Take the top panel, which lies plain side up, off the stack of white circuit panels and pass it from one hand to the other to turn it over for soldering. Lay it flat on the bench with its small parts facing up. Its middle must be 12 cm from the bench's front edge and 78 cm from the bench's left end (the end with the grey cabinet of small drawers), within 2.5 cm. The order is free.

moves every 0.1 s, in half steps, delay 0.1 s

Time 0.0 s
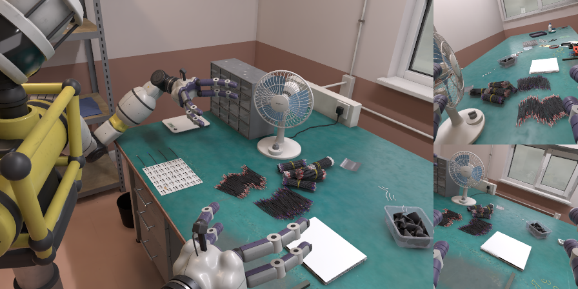C529 R525640407558507581580473446202t529383735i529616735m471616735r471384735e420644235 L503645604578507437438524425202t529617735i529383734m471383734r471617734e351712623

hold
R500496500 L500496500
R500484500e500502503 L500484500e509492495
R500470500e497498506 L500470500e514480489
R500456500e497488506 L499454499e513466490
R500448500e500480506 L500446500e511458498
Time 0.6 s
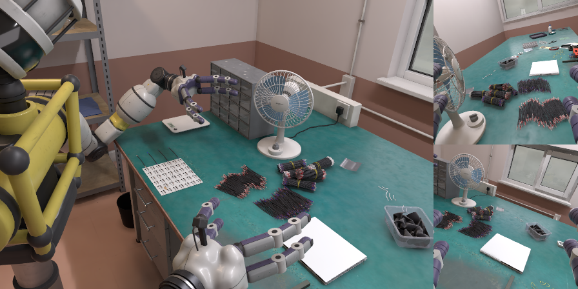C529 R525634407558507581580473446202t529383735i529616735m471616735r471384735e419643236 L503639604578507437438524425202t529617735i529383734m471383734r471617734e353708621

R500444500e500478506 L501444501e511454500
R500452500e500478506 L500454500e507456499
R500456500e498478504 L500456500e506460497
R500458500e498480504 L500458500e504462496
R500458500e500480506 L500456500e506462497
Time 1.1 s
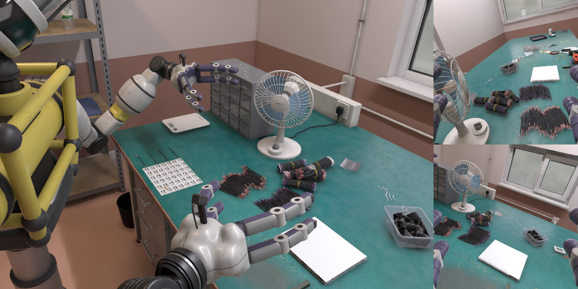C529 R525621407558507581580474446202t529383735i529616735m471616735r471384735e419636237 L503626604578507437438524426202t529617735i529383734m471383734r471617734e356697621

R500460500e500482506 L500460500e504462496
R501464501e498484507 L500462500e503464494
R500460500e497486508 L501462499e503462494
R500466500e495490510 L501466499e502464493
R500480500e495506510 L500480500e500478492
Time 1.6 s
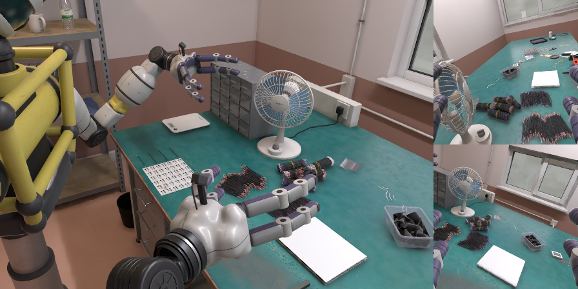C529 R525611407558507581580474446202t529383735i529616735m471616735r471384735e419631239 L503616604578507437438524426202t529617735i529383734m471383734r471617734e356687620

Re497518508 Le502492493
hold
hold
hold
hold
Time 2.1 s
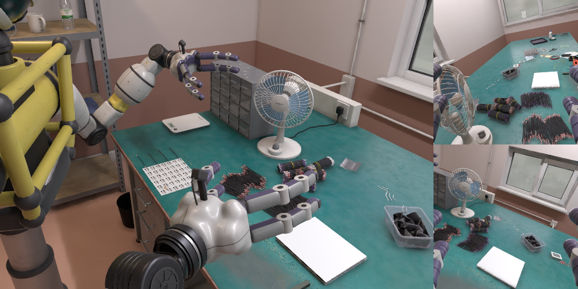C529 R525610407558507581580473446202t529383735i529616735m471616735r471384735e418633240 L503615604578507437438524425202t529617735i529383734m471383734r471617734e357686619

R507506504497496500500
R517514509494494503500
R532522514490488504500e538478508
R539528518487484504500e548492516
R547536521486480505500e558518533
R556542527481478507500e573542552
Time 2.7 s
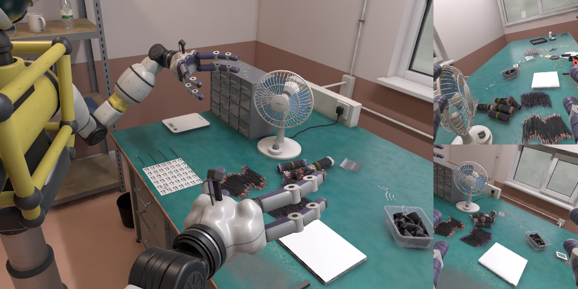C529 R531616410550515586585471456202t529383735i529616735m471616735r471383735e428632244 L503615604578507437438524426202t529617735i529383734m471383734r471617734e357686619

R563546534479474509500 L500500500
R568552537477472508500
R570554539477472508500
R570554539476476509500
R570552539476476509500
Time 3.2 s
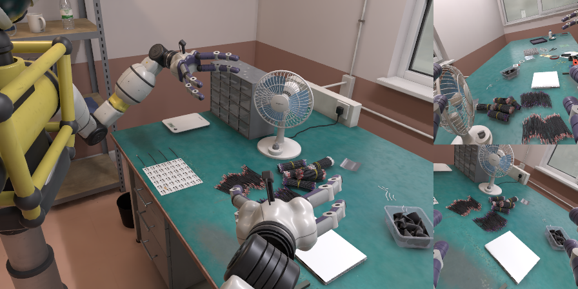C529 R547630420524534591595472485202t529383735i529617735m471617735r471383735e454643265 L503615604577507437438524426202t529617735i529383734m471383734r471617734e357686619

R570552539474476508500
R570554539473478506500
R570554539473478506500
R569554542473478506500
R572558542473478506500
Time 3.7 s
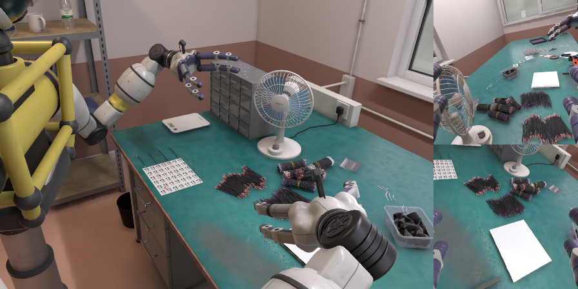C529 R564644429497552585596479516202t529383735i529617735m471617735r471383735e480639293 L503615604577507437438524426202t529617735i529383734m471383734r471617734e357686619

R571558543472478505500
R568558543470480503500
R564558544470484501500
R551554540472488499500
R544550535473490498500
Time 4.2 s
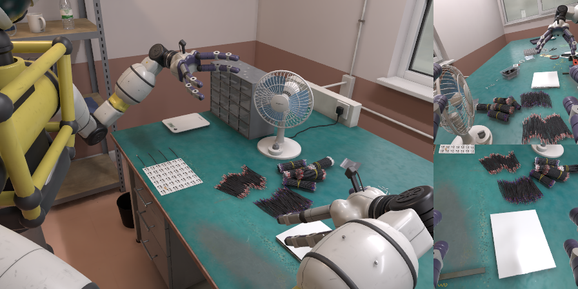C529 R579660440474566570590491542202t529383735i529617735m471617735r471383735e499625331 L503615604578507437438524426202t529617735i529383734m471383734r471617734e357686619

R541548535473490495500
R534550536473492492500
R529552539473494492500
R524556538472496491500
R514560544471500486500
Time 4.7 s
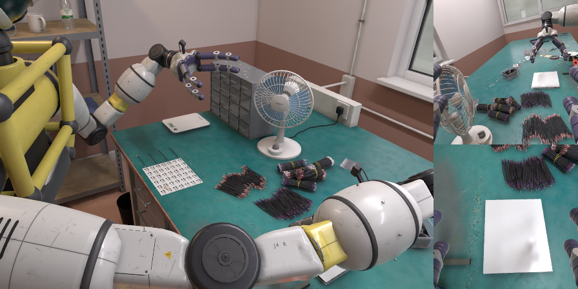C529 R586673449466576555584499554202t529383735i529617735m471617735r471383735e504610366 L503615604578507437438524426202t529617735i529383734m471383734r471617734e357686619

R504566548472502482500
R500556538476502484500
R502536523485502487500e500512489
R504516510
hold
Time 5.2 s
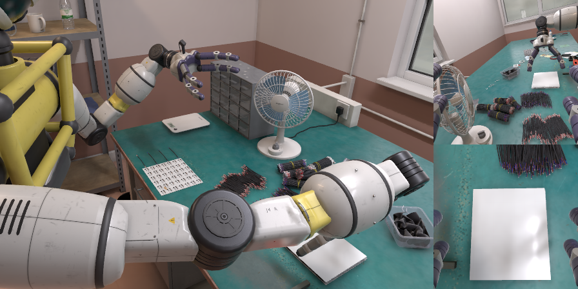C529 R587686458474588540584501554202t529383735i529617735m471617735r471383735e503611373 L503615604578507437438524426202t529617735i529383734m471383734r471617734e357686619

hold
hold
hold
hold
R501506501494502497500
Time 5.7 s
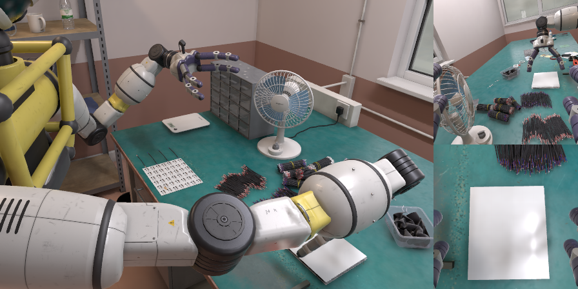C529 R587686458475588540584500554202t529383735i529617735m471617735r471383735e503612371 L503615604578507437438524425202t529617735i529383734m471383734r471617734e357686619

R500510503490502495500
R497518508485500490500
R497526508476500484500
R497532511469500479500
R497534511467500479500
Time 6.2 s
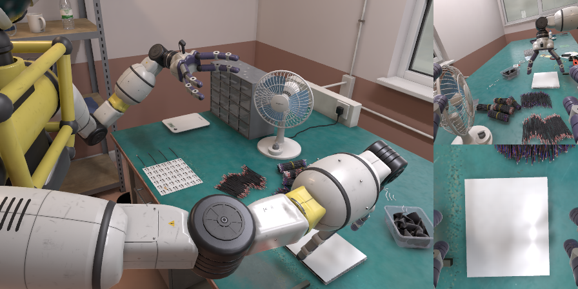C529 R587692459485596524585500553202t529383735i529617735m471617735r471383735e503612371 L503615604578507437438524426202t529617735i529383734m471383734r471617734e357686619

R495536513468498481500
R495536513469498482500
R498536510475500485500
R498534507485500490500
R499532501492500494500
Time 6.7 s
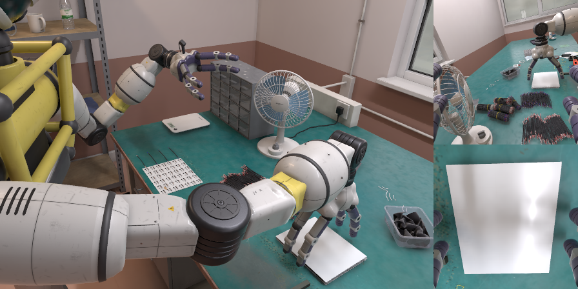C529 R587702460499600501585501553202t529383735i529617735m471617735r471383735e501613380 L503615604578507437438524426202t529617735i529383734m471383734r471617734e357686619

R500526500
hold
R499504501
R500500500
hold
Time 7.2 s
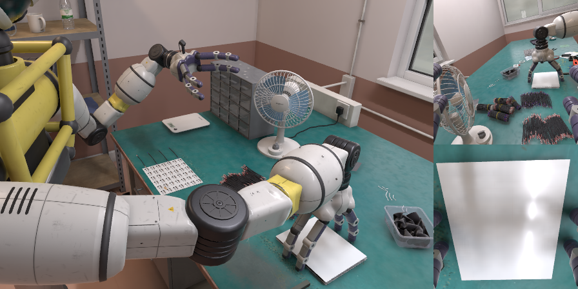C529 R587705460500600499585500553202t529383735i529617735m471617735r471383735e501615381 L503615604578507437438524426202t529617735i529383734m471383734r471617734e357686619

Rt500506500i500494500m500494500r500506500
R499502499501498501500t500512500i500488500m500488500r500512500
R499502499503498500500t500511500i500489500m500489500r500511500
Rt500508500i500490500m500490500r500510500
Rt500506500i500496500m500496500r500504500
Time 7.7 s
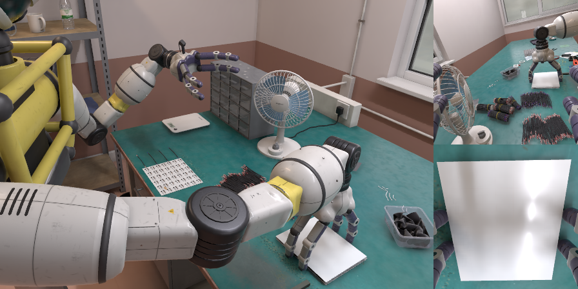C529 R587705460500600500584500554182t529396735i529604735m471604735r471396735e501615379 L503615604578507437438524426202t529617735i529383734m471383734r471617734e357686619

Rt500497500i500499500m500499500r500501500
Rt500497502i500494502m500494502r500505502
Rt500502502i500488503m500488503r500511503
Rt500507502i500484503m500484503r500516503
hold
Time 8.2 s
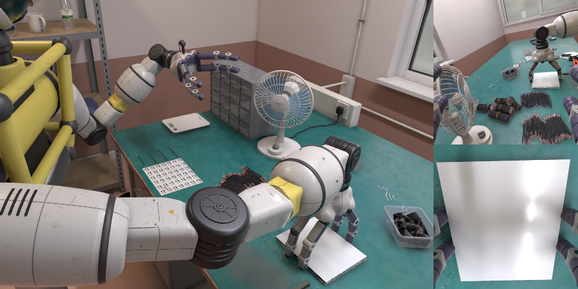C529 R587705460500600501584500554179t529395736i529600735m471601735r471396735e501615379 L503615604578507437438524426202t529617735i529383734m471383734r471617734e357686619

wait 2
R500500500
R500498500
R500492500
R501488499e503486497
R501484499
R500480500
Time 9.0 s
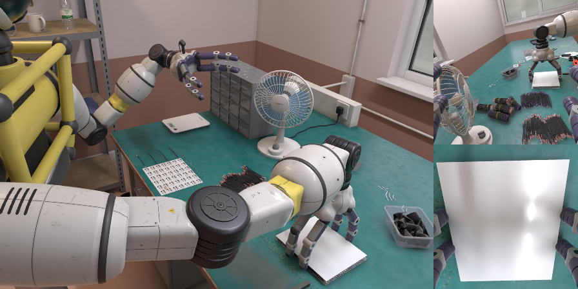C529 R587704460500600500584500554179t529395736i529600735m471601735r471396735e501613379 L503615604578507437438524426202t529617735i529383734m471383734r471617734e357686619

R499478501
R500480500
R500488500
R500492500
hold
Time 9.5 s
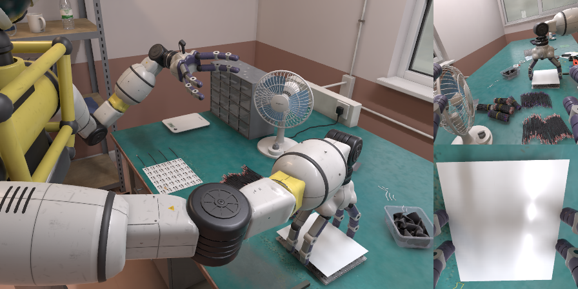C529 R587700460500600501584500554179t529395736i529600735m471601735r471396735e502611378 L503615604578507437438524425202t529617735i529383734m471383734r471617734e357686619

hold
hold
R500488500 L503496494
R500472500 L506490486499502501500
R500444500 L511480473499506501500
R500424500501500501500 L515472464499508501500
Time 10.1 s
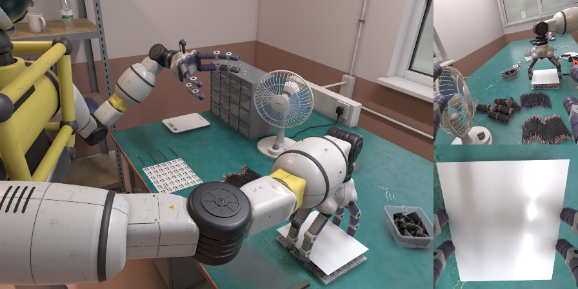C529 R587696460500600501584500554179t529395736i529600735m471601735r471396735e502609377 L504614602577507436437523426202t529617735i529383734m471383734r471617734e358685620

R493406504508500506500 L523462451497510503500
R483402508517502509500e511460468 L526454443496512504500
R477402513525504512500 L529450437494512503500
R473408515532504517500 L529450437496512501500
R470414517535504519500 L529450437496512501500
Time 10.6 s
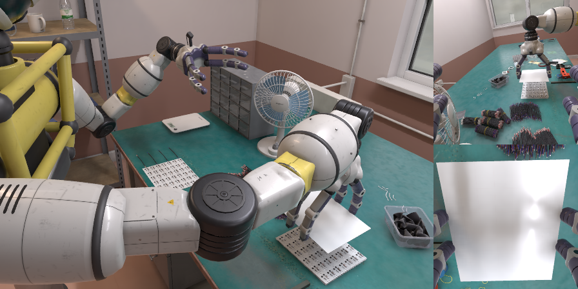C529 R583671463495599514585497552179t529395736i529600735m471601735r471396735e505601367 L510603587570507429429518432202t529617735i529383734m471383734r471617734e370677627

R473424518535504519500 L529452437494514503500
R471428519535504519500 L529454434494514503500
R471430519536504518500e503514453 L532458432494514503500
R470436517536504518500 L530462430494512503500
R470436517536504518500 L530466430493514501500
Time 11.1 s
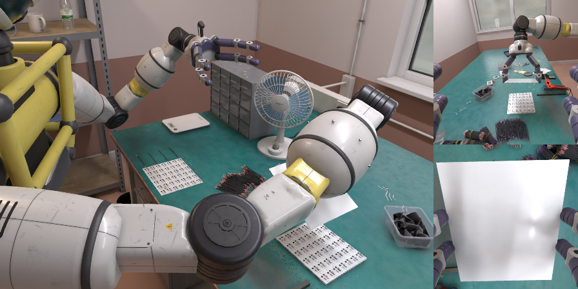C529 R575651469482589542588495548179t529395736i529600735m471601735r471396735e505604355 L517591570560507420420513441202t529617735i529383734m471383734r471617734e385667632

R468438519536504518500 L533470427493514501500
R471438519538504520500 L536476425493514501500
R468436519538504520500 L535480423494514503500
R468436519536504518500 L535484423494514503500
R468438522536504518500e488550467 L536490422493514504500
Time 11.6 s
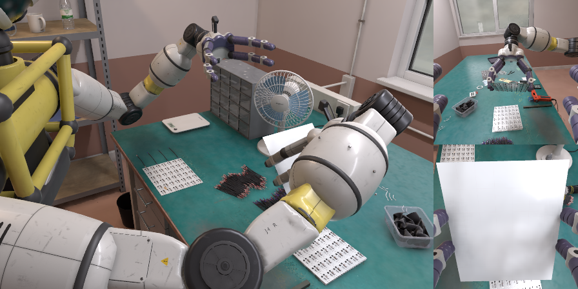C529 R566633475473569567591495542179t529395736i529600735m471601735r471396735e503614346 L525584550548505413413508452202t529617735i529383734m471383734r471617734e404663628

R468438522538504520500 L535496420493514504500
R470440520539504518500 L535500420493514501500
R468438522539504518500 L535502420493512501500
R468440522538504517500 L535504420494512503500
R468440522536504518500 L533504422496510504500
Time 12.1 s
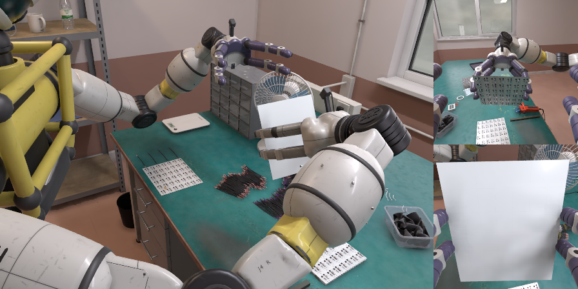C529 R558615482468541586593496536179t529395736i529600735m471601735r471396735e500628341 L534583528536502407407502464202t529617735i529383734m471383734r471617734e422664617

R468440522536504518500e478566494 L531508422497506503500
R468440522538504517500 L528512424497502500500
R468444519535504517500 L523516434497500500500
R473454518531504515500 L519514447
R483466514524502511500 L512510464500498500500
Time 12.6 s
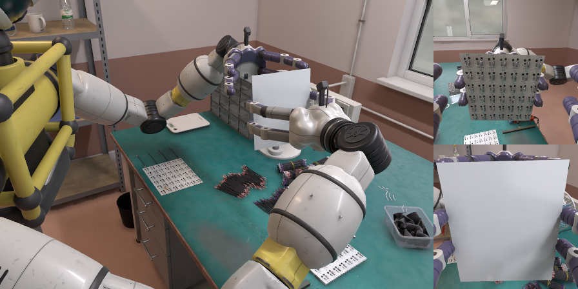C529 R550598488469511594595499532179t529395736i529600735m471601735r471396735e495643341 L541586509530500405405500470202t529617735i529383734m471383734r471617734e432666607

R487478510518500508500 L506508478
R494488505 L503504492
R497498503506500503500
hold
hold
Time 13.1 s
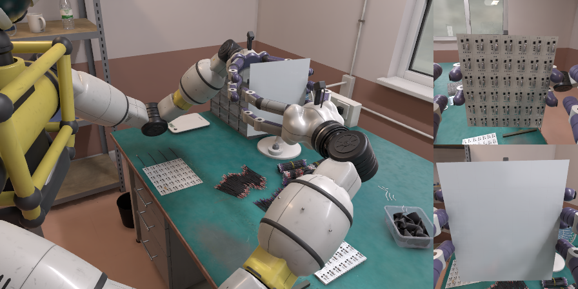C529 R547594490469500595595500531179t529395736i529600735m471601735r471396735e493648342 L543587504531500405405500469202t529617735i529383734m471383734r471617734e432666606

L503500489499500499500
L506500475
L511500462499498499500
L513498458499498499500
R500498500 L510498464
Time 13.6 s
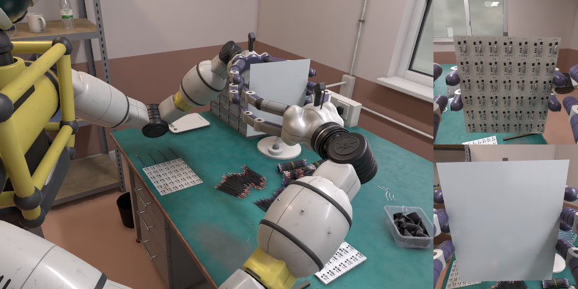C529 R548594489469500595595500531179t529395736i529600735m471601735r471396735e493648343 L544587499531499405405501469202t529617735i529383734m471383734r471617734e435667602

L508500473
L505500487
hold
hold
hold
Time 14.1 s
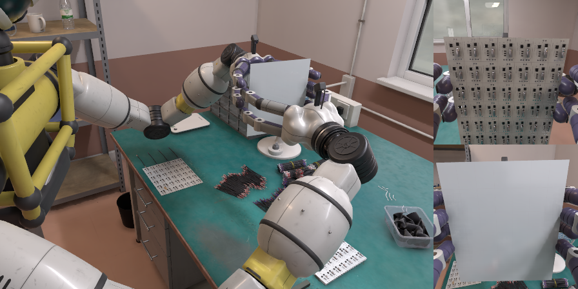C529 R548594490469500595595500531179t529395736i529600735m471601735r471396735e493648343 L546587494531499405405501469202t529617735i529383734m471383734r471617734e436667601

Lt500494500i500506500m500506500r500494500
Ri500488502m500488502r500517503 L501502499497500500500t500488500i500512500m500512500r500488500
Lt500489500i500512500m500512500r500488500
Lt500492500i500510500m500510500r500490500
Lt500494500i500504500m500504500r500496500
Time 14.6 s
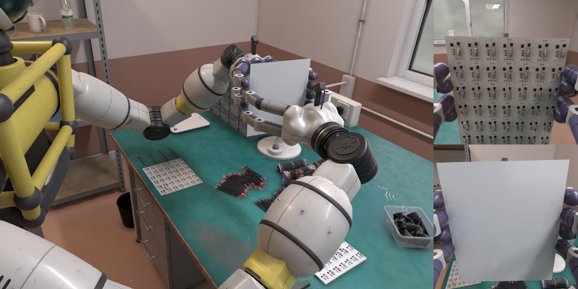C529 R548594490469500595595500531179t529395736i529600735m471601735r471397735e493648343 L546587494531497405405500469181t529604735i529397735m471397735r471604735e436668600

Lt500504501i500502501r500497501
Lt500500502i500510503m500510503r500489503
Lt500493503i500518504m500518504r500482504
Lt500490502i500520503m500520503r500479503
Li500518503r500479504
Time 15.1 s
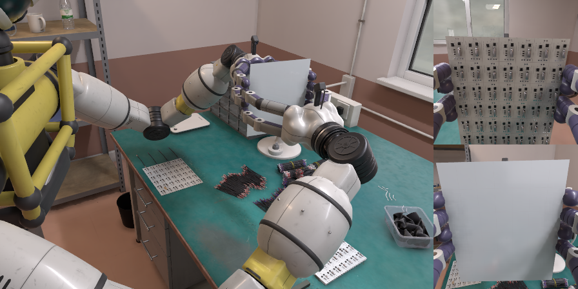C529 R548594490469500595595500531181t529395736i529601735m471601735r471395735e493648342 L546587494532497405405500468179t529604736i529400736m471399735r471603735e436668600

Lm500518503
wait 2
Rt500503501i500494501m500494501r500508502
Rt500501500i500500501m500500501r500500501
Rt500498500i500502500m500502500r500498500
Rt500496500i500504500m500504500r500497500
Rt500493500i500509500m500508500r500494500
Rt500495499i500508499m500508499r500493500
Rt500498499r500497500
Rt500501499i500502499
R502500496i500501500m500501500 L498498507
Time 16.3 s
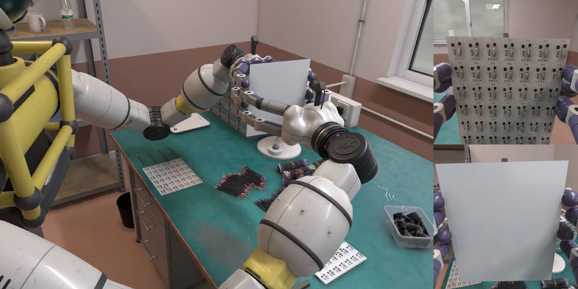C529 R548594490469500595595500531197t529388735i529610735m471611735r471387735e493648343 L546587494531498405405500469179t529604736i529400736m471399735r471603735e436668600

R503500486 L494498520
R511500468 L482508536504500502500
R517500445 L470522550510500505500
R525500424e497492456 L460538548520498509500
R528502413 L457554530528498512500
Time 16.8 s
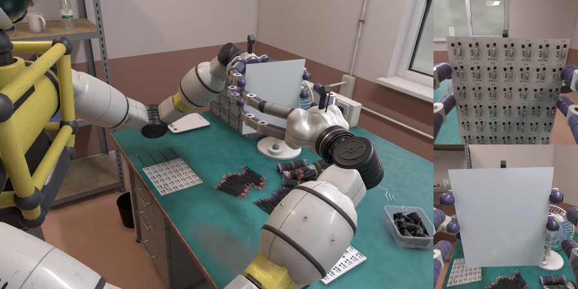C529 R550594481470499595595500530197t529389735i529611735m471612735r471388735e492648336 L542590502532503405405500468179t529604736i529400736m471399735r471603735e429666609

R531500410 L454566510534498515500
R528502416 L456572500538498517500
R522500436 L458572496538498517500
R514498457 L459570495538498517500e500450535
R508500479 L458574493539498518500
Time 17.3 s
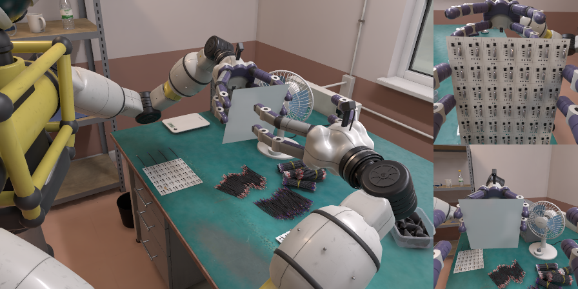C529 R557594460470499595595500530197t529389735i529611735m471612735r471388735e491646327 L530610504534535412407497463179t529604736i529400736m471400735r471604735e423655623

R503500494 L461570493536498518500
L459570495536498518500
L459570495536500518500
L462570492538500517500
L461572490539498518500
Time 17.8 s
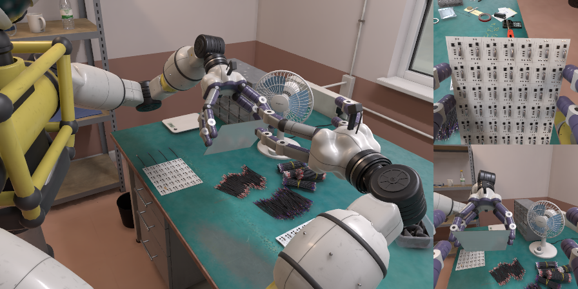C529 R558594459469500595595500531197t529389735i529611735m471612735r471388735e491646327 L519631503529565430409496459179t529604736i529400736m471400735r471604735e426644627

L461570490538498520500
L461570490536498518500
L461570490536498518500
L461570490536498518500
L464572490536498518500
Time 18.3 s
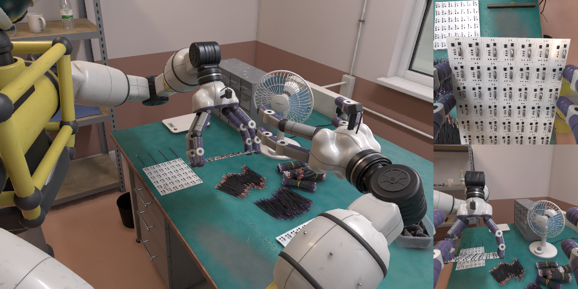C529 R558594459469500595595500531197t529389735i529611735m471612735r471388735e491646327 L508651502520588456411497454179t529604736i529400736m471400735r471603735e437638622

L462578489536498518500e556460466
L461584488536498518500e553434480
L462590489536498518500e554432476
L466592491531498515500e548454469
L471598492525498515500e541462470
